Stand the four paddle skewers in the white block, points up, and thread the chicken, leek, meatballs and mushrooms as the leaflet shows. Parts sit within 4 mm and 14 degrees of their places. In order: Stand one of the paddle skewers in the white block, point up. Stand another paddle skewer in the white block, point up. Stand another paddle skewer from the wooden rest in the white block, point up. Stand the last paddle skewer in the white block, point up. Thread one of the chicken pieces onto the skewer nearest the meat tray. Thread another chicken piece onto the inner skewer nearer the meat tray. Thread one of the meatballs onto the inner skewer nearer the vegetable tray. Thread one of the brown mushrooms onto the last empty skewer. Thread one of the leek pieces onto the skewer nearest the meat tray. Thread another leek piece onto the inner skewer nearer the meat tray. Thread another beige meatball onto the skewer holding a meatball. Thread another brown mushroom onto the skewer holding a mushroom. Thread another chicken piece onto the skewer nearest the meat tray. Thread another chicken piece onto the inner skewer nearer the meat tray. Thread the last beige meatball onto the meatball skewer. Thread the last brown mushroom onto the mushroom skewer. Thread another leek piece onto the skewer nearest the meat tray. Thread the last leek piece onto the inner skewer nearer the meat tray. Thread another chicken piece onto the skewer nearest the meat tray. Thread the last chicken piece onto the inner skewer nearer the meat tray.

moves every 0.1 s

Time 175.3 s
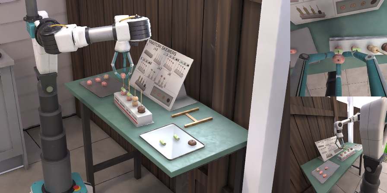C527 R471753803500600500489500401026t500480699i516510699m483510700e493662720

R498542501e503523502
R498529501e501514503
R498515501
hold
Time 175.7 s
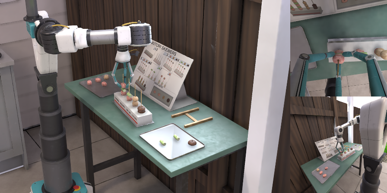C527 R471768803500600500489500401026t500481699i516510699m482510700e494668722

hold
Ri494495498m509495497
hold
Rt500504499i495497498m507496498
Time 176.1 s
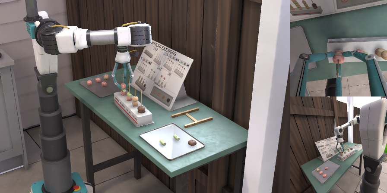C527 R471768803500600500489500401026t500481699i516509699m483510700e494668722

Rt500501500i498499500m502498500
Rt500499500i500501500m499500500
Rt500499500i501501500m499500500
Rt500498500i501501500m498501500
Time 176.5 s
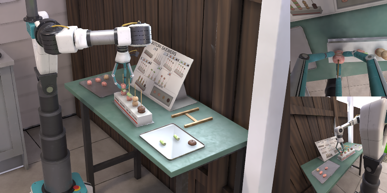C527 R471768803500600500489500401029t500479699i517511700m481511700e494668722

Rt500497500i502501500m498501500
Rt500496500i504502500m496502500
Ri504502500m497501500
Rt500498500i503501500
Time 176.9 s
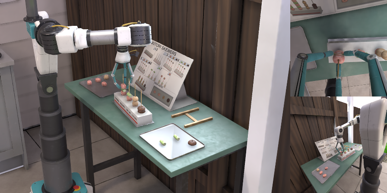C527 R471768803500600500489500401037t500475699i521513700m477513700e494668722

Rm500500499
R499496500i501500500
R499480500
R499460501
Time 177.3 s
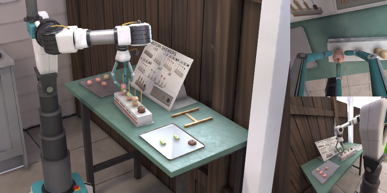C527 R471765803500600500489500401038t500474699i522513700m477513699e494667722

R498440501
R496431505t500499500
R487443521499497500500e496469516
R476464540499494501500
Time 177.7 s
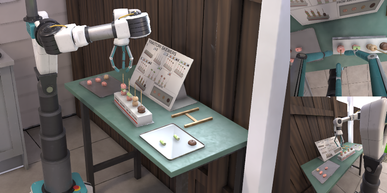C527 R469743807501600501491501400039t500473699i522513700m477513699e492657721

R468493555498492501500
R465516561499492500500
R465533559500494500500
R467543555501495500500
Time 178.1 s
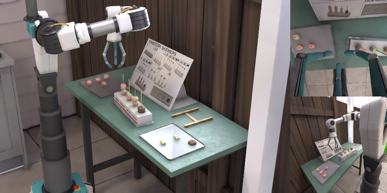C527 R457749828500600499500499400039t500473699i522513700m477513699e491657746

R469548551501496500500
R469549550501497500500
R469549550501497500500e480532557
R469549550501497499500
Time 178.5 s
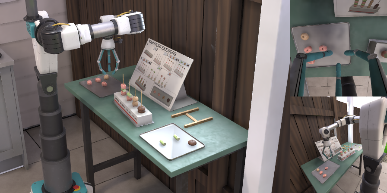C527 R447767846499600498504499400039t500473699i522513700m477513699e486669768

R472545547501497499500
R476538540501497499500
R484524526
hold
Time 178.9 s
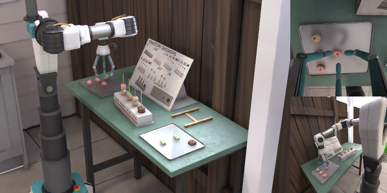C527 R439780859500600498507498400039t500473699i522513700m477513699e477679784

hold
hold
hold
hold
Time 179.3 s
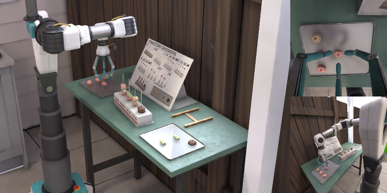C527 R439780859500600499507499400039t500473699i522513700m477513699e477679784

R498512500501502500500
R498525500501503500500
R498531499
R499526500
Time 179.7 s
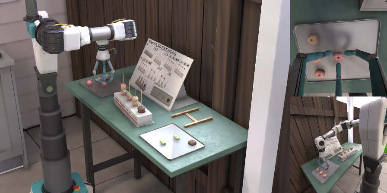C527 R439788859500600500505500400039t500473699i522513700m477513699e476683785

R499515500
hold
hold
Rt500503500i497498500m502499500
Rt500505500i495497500m504498500
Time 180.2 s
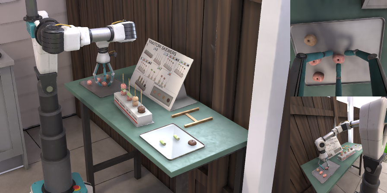C527 R439791859500600500505500400038t500474699i522513700m478512699e476686785

Rt500505500
Rt500505500i495497500m504498500
Rt500505500i495497500m504498500
Rt500500501i495497500m499500500
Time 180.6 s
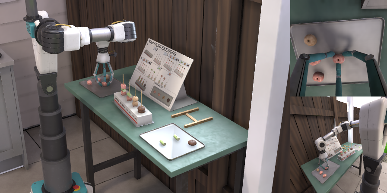C527 R439791859500600500505500400027t500480700i516510700m481511700e476686785

Rt500503499i495497498m505497499
Rt500507497i492495496m509495497
Ri494497497
hold
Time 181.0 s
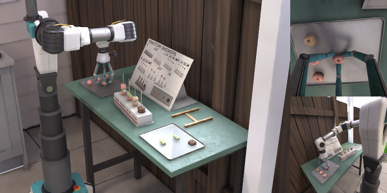C527 R439791859500600500505500400025t500481699i515509699m482511699e476686785

Rt500505499i493497498
hold
Rm508494497
hold
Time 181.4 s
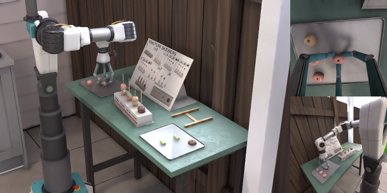C527 R439791859500600500505500400025t500481699i515509699m482511699e476686785

R499497500
R499485497t500504499i494498498m506496498
R501470493500501500500t500503499i496499499m505497498
R507458481m506496498
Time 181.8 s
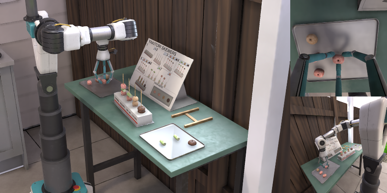C527 R439787858500600500504500400026t500481699i515509699m481511699e477683784

R514452469500502500500
R520450459500502500500
R523450455500503500500
R524451453499503501500t500504499i494498498m508495498e521464447
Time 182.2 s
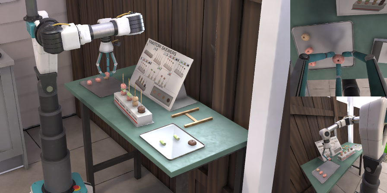C527 R447767843500600501501501400026t500481699i515509699m481511699e486671769

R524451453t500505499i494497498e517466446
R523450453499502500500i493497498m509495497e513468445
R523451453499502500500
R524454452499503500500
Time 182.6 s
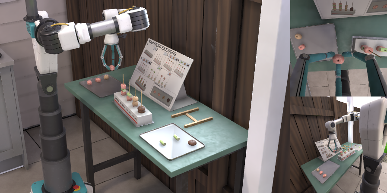C527 R456750826500600502498502400025t500481699i515509699m482510699e491659749

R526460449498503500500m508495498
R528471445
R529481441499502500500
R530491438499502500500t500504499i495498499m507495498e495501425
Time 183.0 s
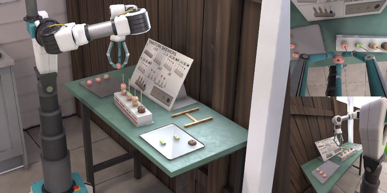C527 R467740806500600501495501400025t500481699i515509699m481511699e492654724

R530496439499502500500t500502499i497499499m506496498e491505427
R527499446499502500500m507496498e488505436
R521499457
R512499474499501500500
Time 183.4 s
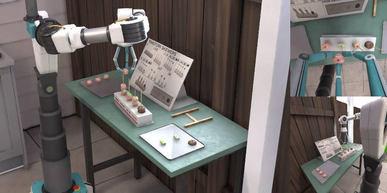C527 R476740786500600501493501400026t500481699i515509699m481511699e488656701

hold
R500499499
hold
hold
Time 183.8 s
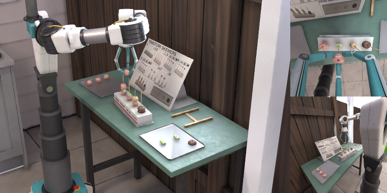C527 R477740785500600500493500400026t500480699i515509699m481511699e487656698

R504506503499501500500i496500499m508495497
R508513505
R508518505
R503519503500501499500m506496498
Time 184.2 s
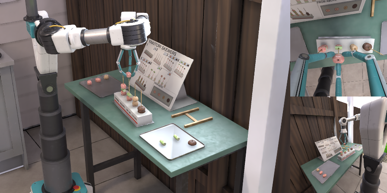C527 R480745786499600499492499400026t500480699i515509699m482510699e488658700

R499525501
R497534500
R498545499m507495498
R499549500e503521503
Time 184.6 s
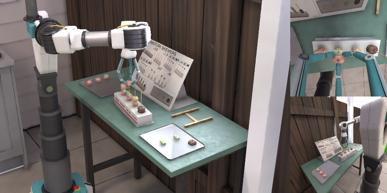C527 R480758786500600499491499400026t500480699i515509699m481510699e490664701

R498542500
R498529500
R498515500
R498506500
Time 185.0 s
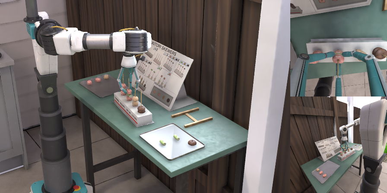C527 R480768786500600500491500400026t500480699i515509699m481510699e491669703

hold
hold
Rt500502500i498500500m504498499
Rt500501500i499500500m500500501
Rt500499500i501501500m499500500
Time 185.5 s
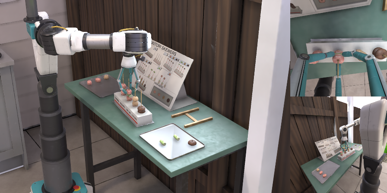C527 R480768786500600500491500400027t500480699i515509699m481511700e491669703

Rt500498500i502501500m499501500
Rt500497500i502501500m498501499
Rt500497500i503501500m498501500
Rt500497500i505503500m497502500
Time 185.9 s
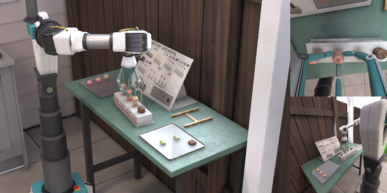C527 R480768786500600500491500400033t500477699i518510699m479512699e491669702

Rt500497500i505503500
Rm499501500
hold
R498489501t500499500
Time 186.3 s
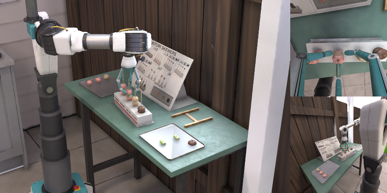C527 R480768786500600500491500400040t500474699i523513699m477513699e491669703

R498472501
R499452501
R499437501
R495437510e495470501
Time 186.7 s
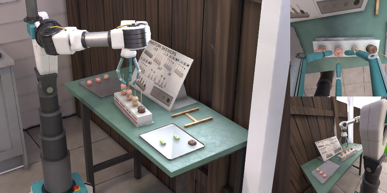C527 R480751786501600500491500400040t500473699i523513699m477513699e489663700

R487449528
R479467548499499501500
R474483561
R471495567
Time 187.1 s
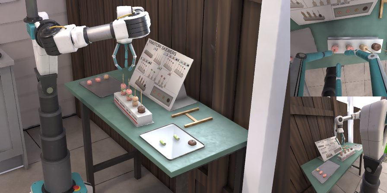C527 R473740802500600499492499400040t500473699i523513699m477513699e491655715

R469503568e504499570
R469511567501499500500e500502568
R471520565
R472528562
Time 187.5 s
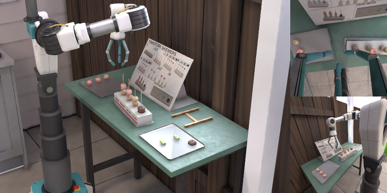C527 R463745827499600499493499400040t500473699i523513699m477513699e491655742

R473534560
R474536559
R474536558
R474536558
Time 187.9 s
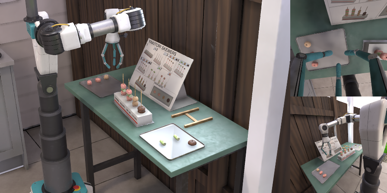C527 R455756845499600499493499400040t500473699i523513699m477513699e486664766

R473536558
R473537559
R473537559
R475535556
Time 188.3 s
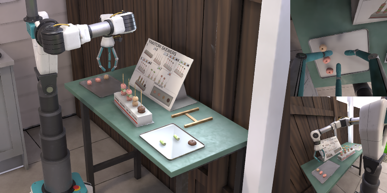C527 R444772869499600499493499400040t500473699i523513699m477513699e475675787

R477532551501499499500
R483523539
R490512522
hold
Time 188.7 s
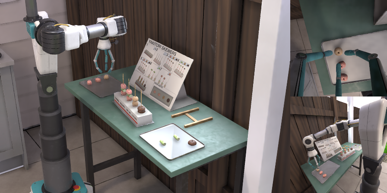C527 R439779882499600498494498400040t500473699i523513699m477513699e463683800

hold
hold
hold
R499499499
hold
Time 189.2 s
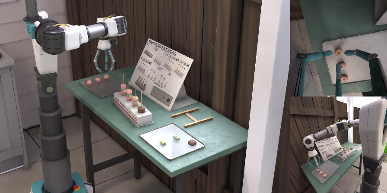C527 R439780882500600499494499400040t500473699i523513699m477513699e463683799

R500500499
R500500498
hold
hold
hold
